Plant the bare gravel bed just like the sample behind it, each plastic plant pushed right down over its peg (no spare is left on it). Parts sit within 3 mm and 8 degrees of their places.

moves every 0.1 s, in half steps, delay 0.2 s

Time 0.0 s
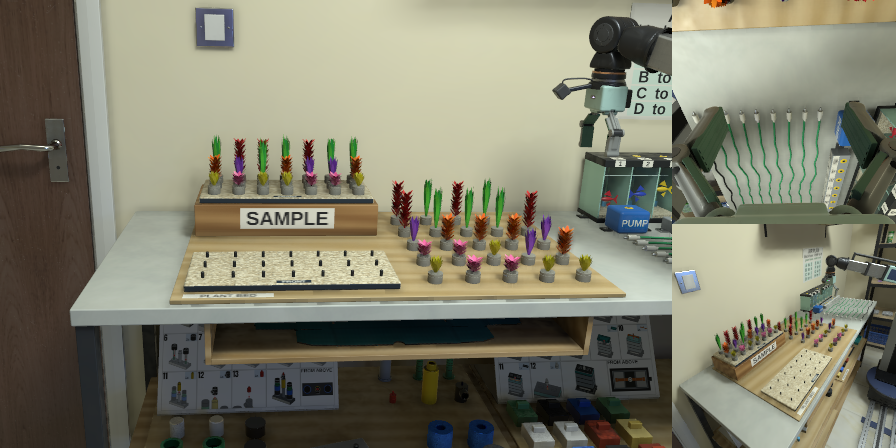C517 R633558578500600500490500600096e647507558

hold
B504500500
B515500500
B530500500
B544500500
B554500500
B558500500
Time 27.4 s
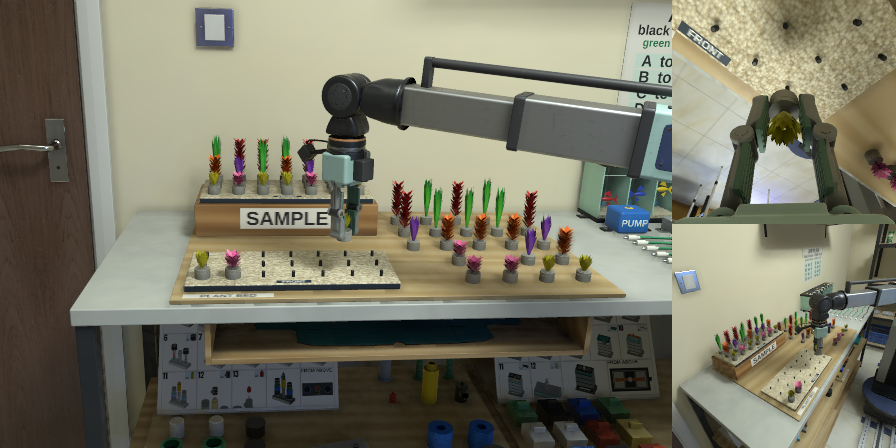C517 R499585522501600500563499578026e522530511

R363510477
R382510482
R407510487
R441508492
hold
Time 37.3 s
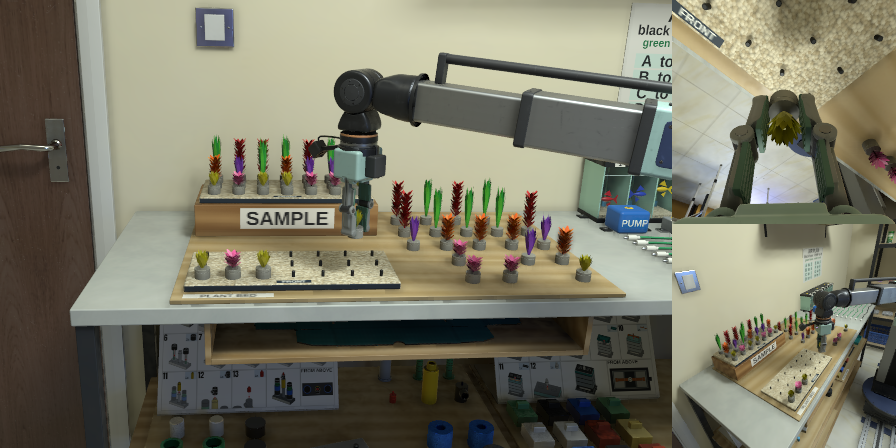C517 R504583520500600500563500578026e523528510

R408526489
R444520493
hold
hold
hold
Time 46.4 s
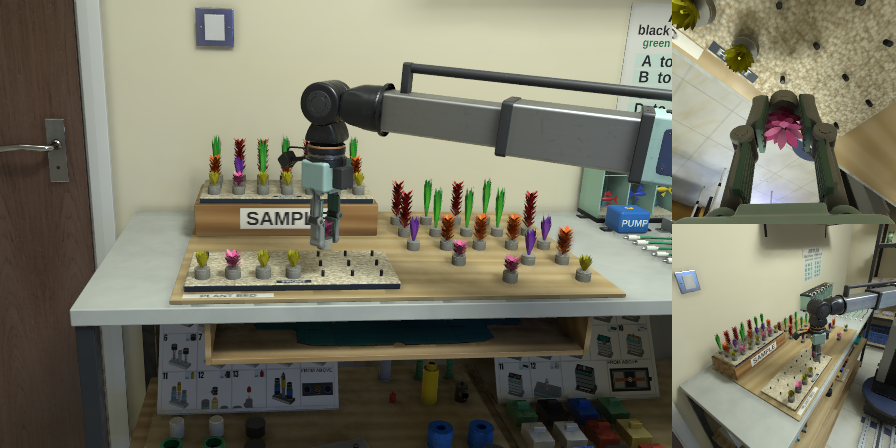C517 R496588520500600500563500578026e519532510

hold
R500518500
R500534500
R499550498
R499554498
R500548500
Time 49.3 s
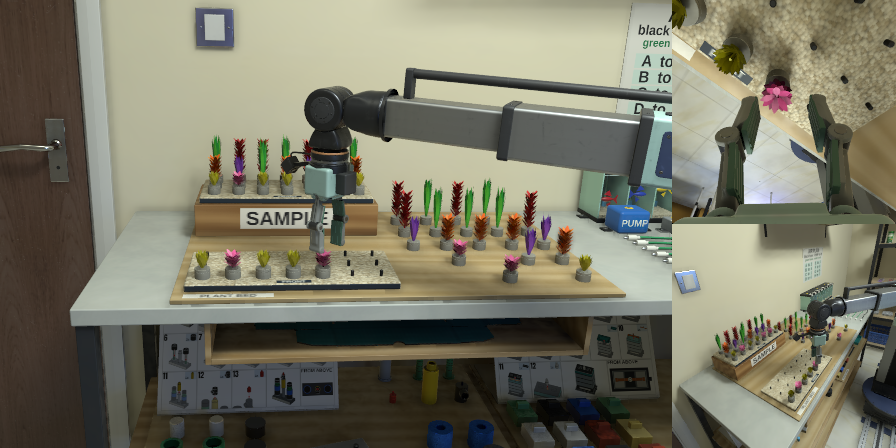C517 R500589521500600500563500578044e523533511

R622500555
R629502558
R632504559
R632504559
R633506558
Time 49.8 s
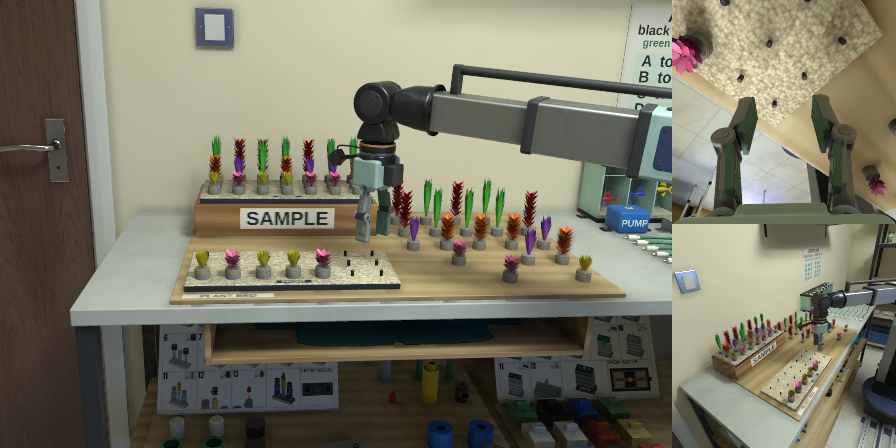C517 R523588532500600500563500578049e545532519

R632508559
R631510557
R628514557
R614520549
R591526540
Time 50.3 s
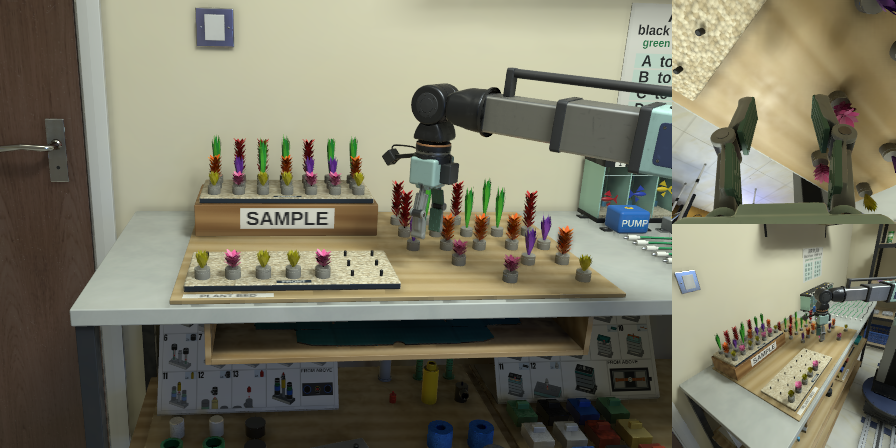C517 R549590544499600500563500578049e568534528

R562524527
R534518516
hold
hold
hold
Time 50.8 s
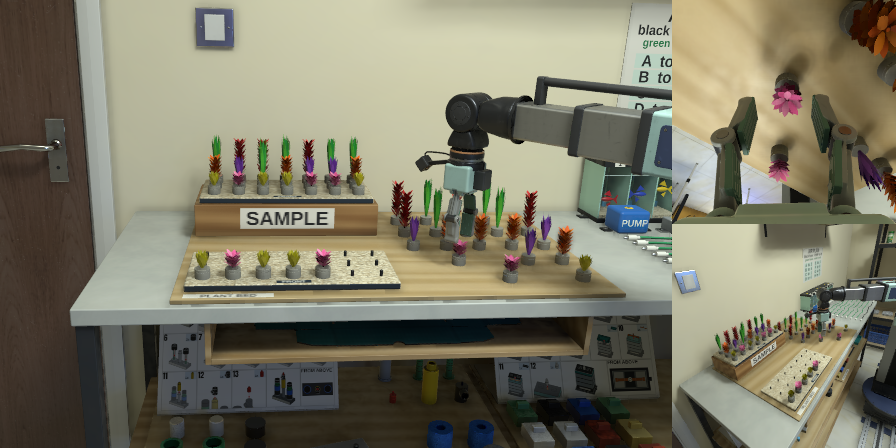C517 R561594549500600500563500578049e579537532

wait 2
R502518499
R502534499
R502550499
R500552500
R500544500
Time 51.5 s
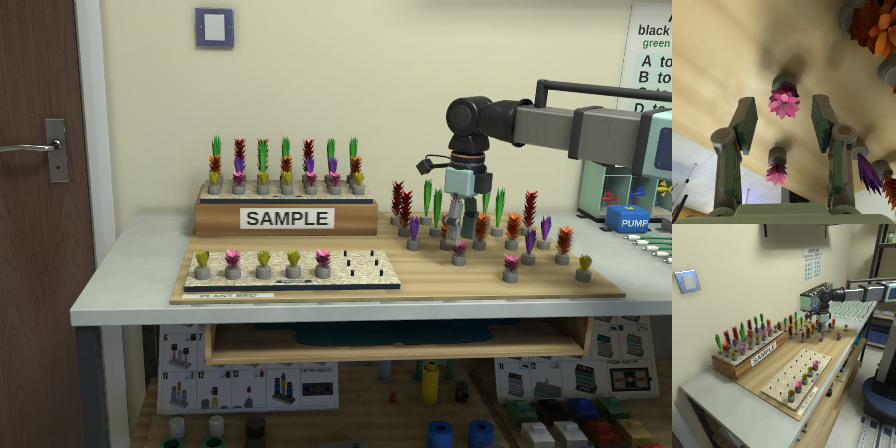C517 R562597549500600500563500578049e580541532

R500532500
R500520500
hold
hold
R500500500500500500471
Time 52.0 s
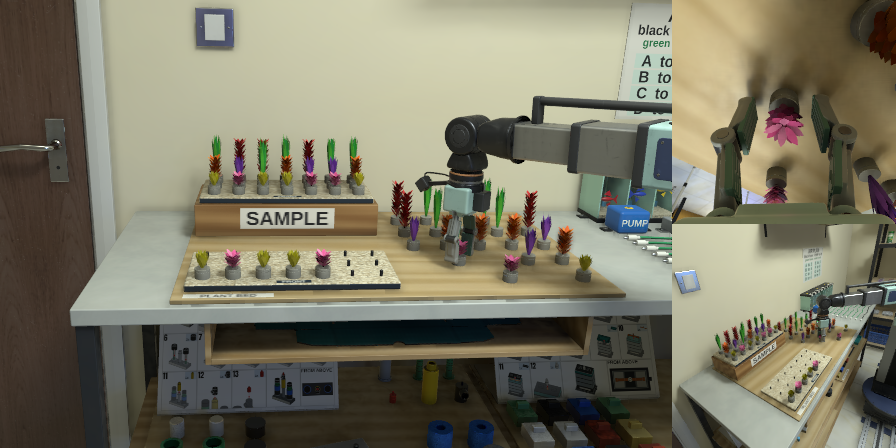C517 R562604549500600500563500578049e580546532

hold
hold
hold
hold
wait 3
R499496498
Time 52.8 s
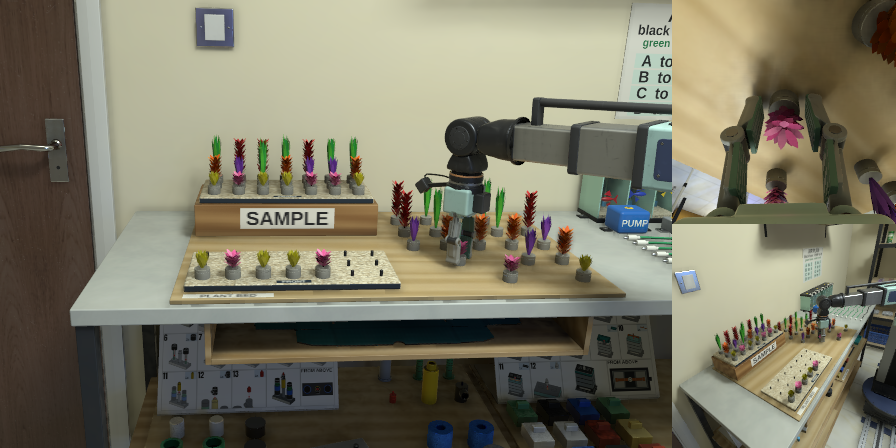C517 R562604549500600500563500578026e580546532

R490476495
R475454487
R451438474
R425436460
R403442447
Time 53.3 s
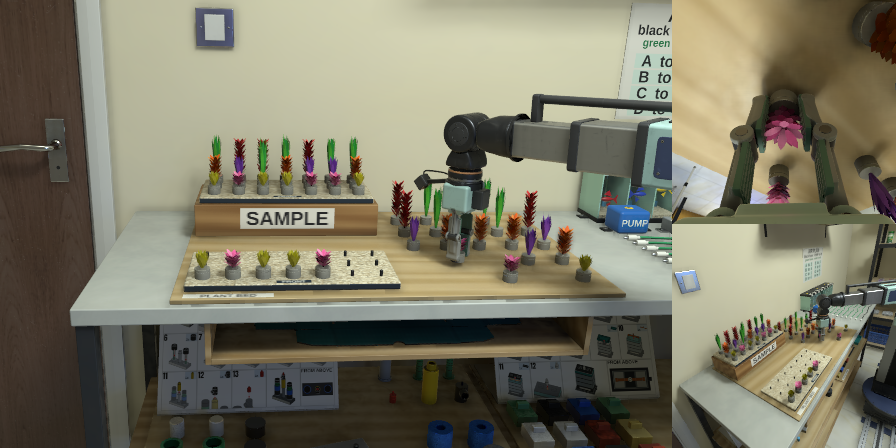C517 R560600548500600500563500578026e577542531

R390452442
R382460437
R380468436
R378472433
R378476433
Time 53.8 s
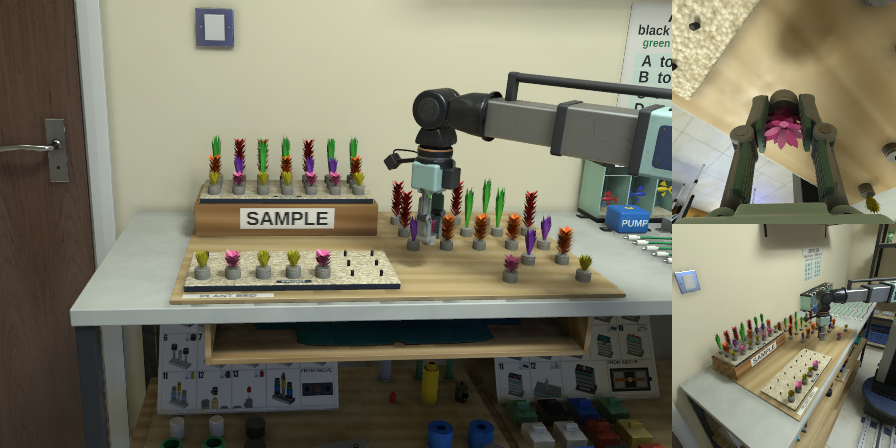C517 R540590538500600500563500578026e558533522

R379482435
R385490438
R403502447
R425510460
R454512475
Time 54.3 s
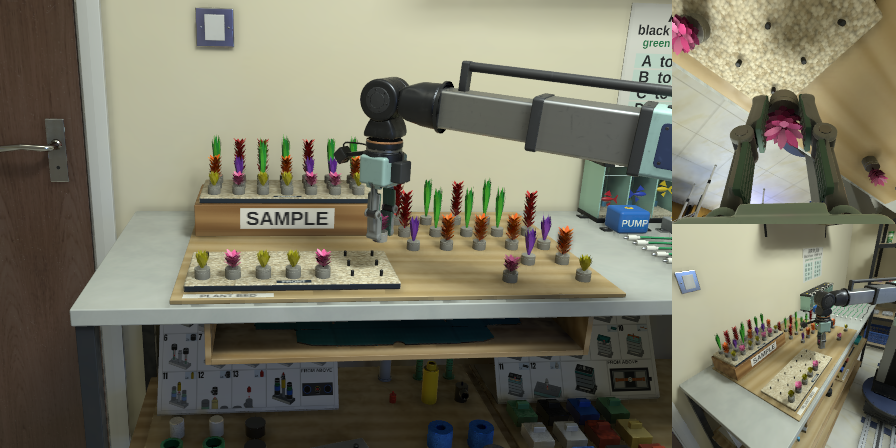C517 R517586525500600500563499578026e537531512

hold
hold
hold
hold
R500518500
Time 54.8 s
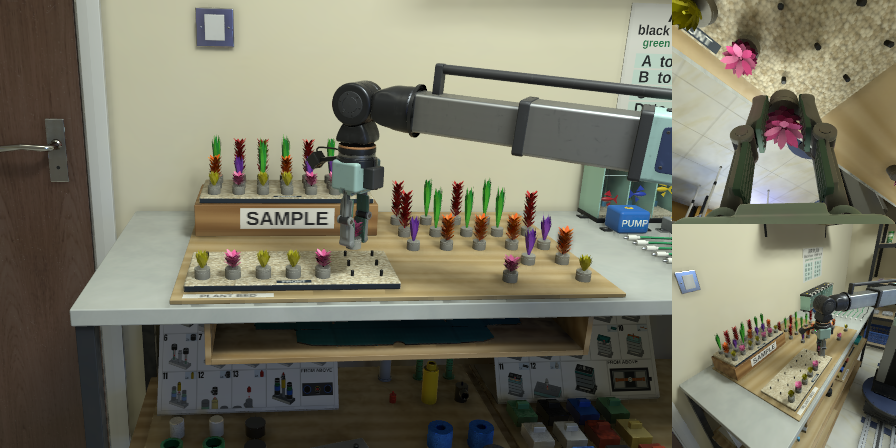C517 R509588521500600500563500578026e531532510

R500534500
R500550500
R500552500
R500548500
R500540500
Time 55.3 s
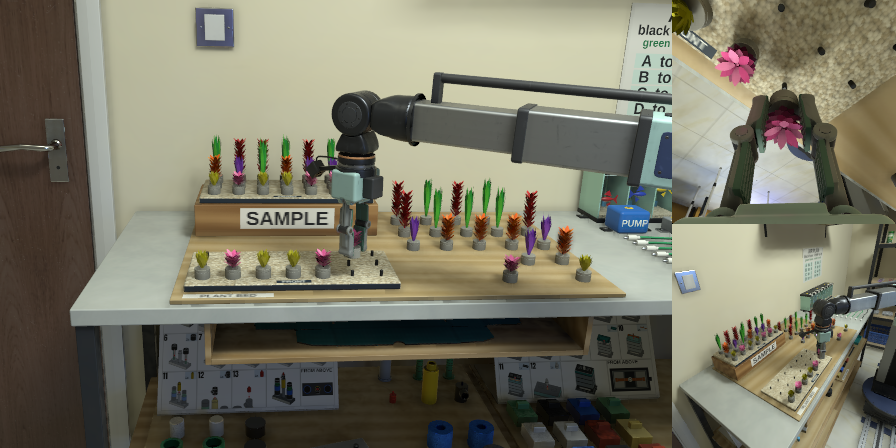C517 R509594521500600500563500578026e531537510

R500536500
R500534500
R500526500
R500514500
hold
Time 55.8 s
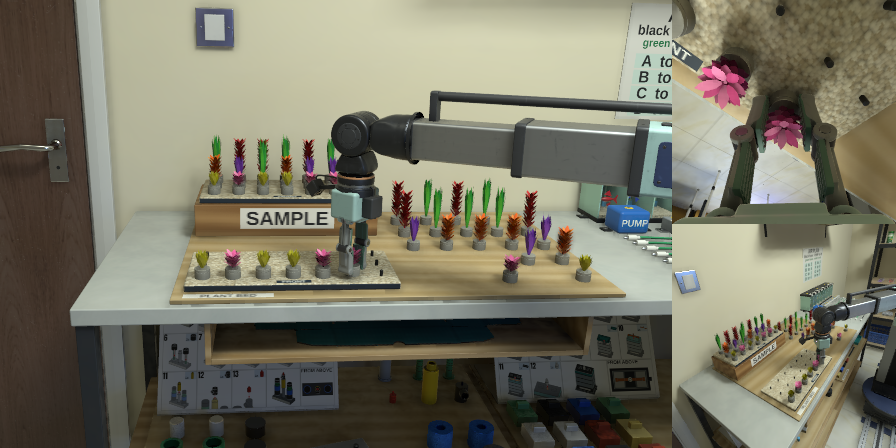C517 R509601521500600500563500578026e531543510

hold
R500508500500500500518
hold
hold
hold
R500480500
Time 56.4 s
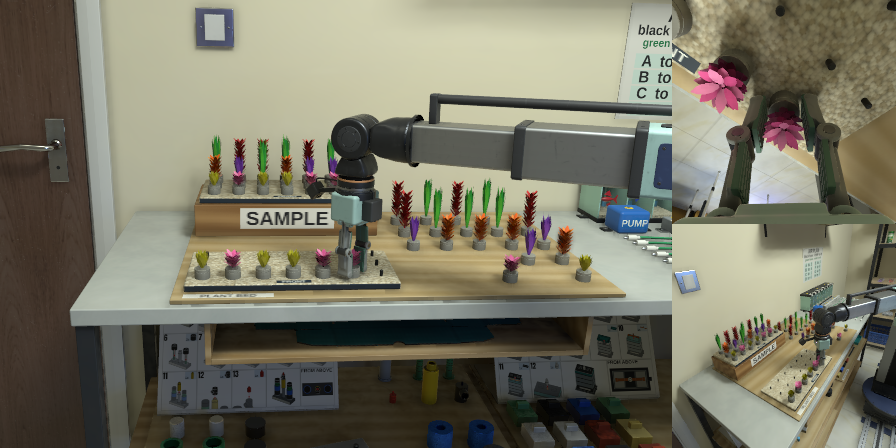C517 R509602521500600500563500578044e531544510

R500450500
R506424501
R515412502
R541424505499500498503
R574442508497500495503
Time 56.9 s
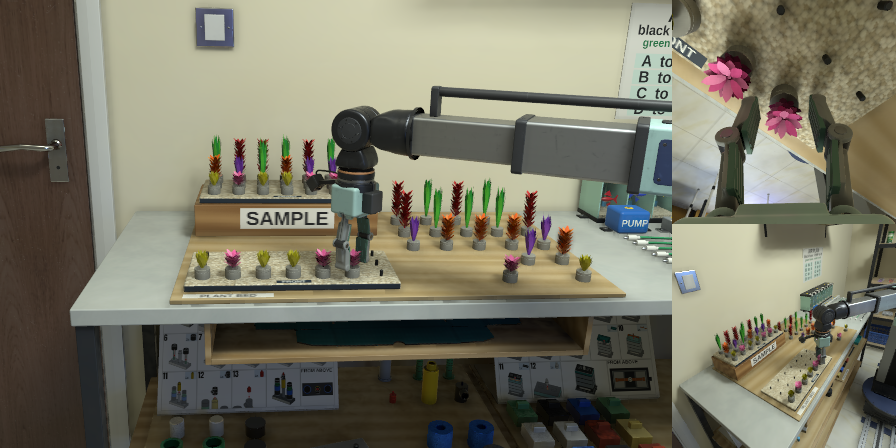C517 R509594521500600500563500578044e532536510

R603466511494500494504
R626484513494500494500
R636498514493500493500
R642502515495500492500
R642504515495500492500
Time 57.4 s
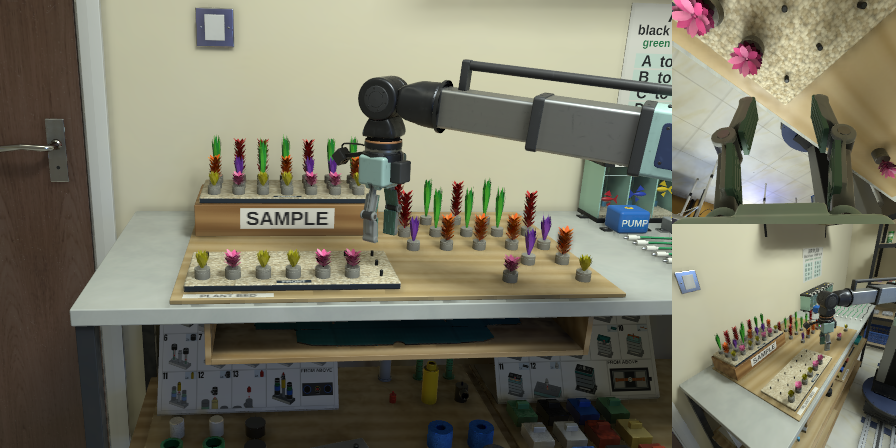C517 R526585523502600498563500578048e549530512

R643504514495500492500
R643506517495500492500
R644506516495500492500
R642506515495500492500
R643506514495500492500
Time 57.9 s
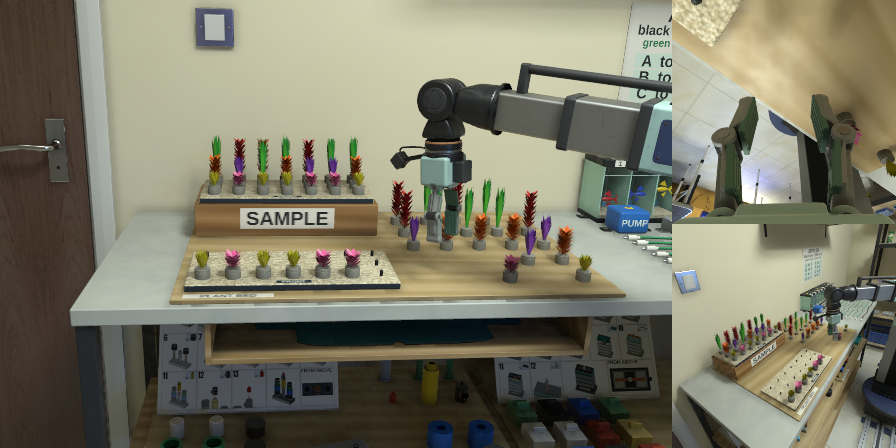C517 R554586526508600494563500578048e572531515

R642506515493500493500
R642508515493500493500
R643508514495500492500
R643510514495500492500
R642512515495500492500
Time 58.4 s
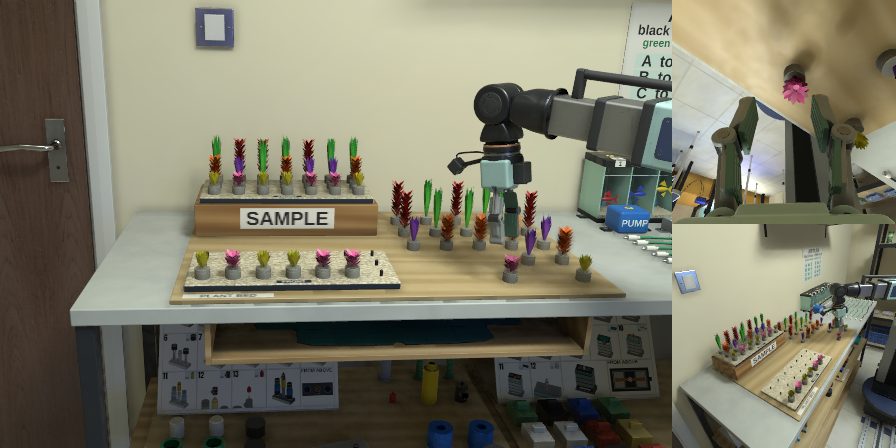C517 R582587529512599489563501578048e596533518

R637516515
R622520513
R598524509
R568522507
hold
